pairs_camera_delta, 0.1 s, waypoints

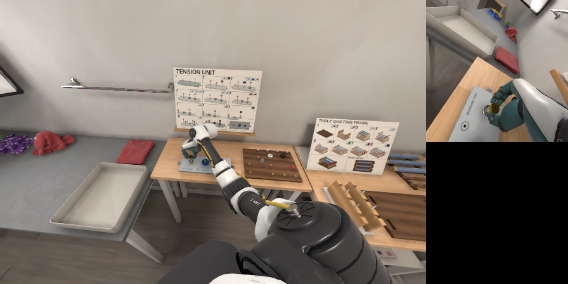R -130 83 813, -1 74 68, -97 -18 17, 20, tips 15 26 124, 25 60 127, 6 62 126, -10 40 66, -21 39 60. Base. Head -37 41. Camera 1483, 1 -74 -67

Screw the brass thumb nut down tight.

position x=+2 y=+0 z=+1 rotation rx=-0.6 ry=+20.2 rz=+18.4 grip=-18 thumb thumb_x=+2 thumb_y=+20 thumb_z=-5 index index_x=-2 index_y=-8 index_z=-4 middle middle_x=+0 middle_y=-6 middle_z=-4 ring ring_x=+0 ring_y=+0 ring_z=-4 little little_x=+1 little_y=+0 little_z=-3 | base forward=+1 left=+0 turn_left=+0.0 | head pan=+0.2 tilt=+0.0
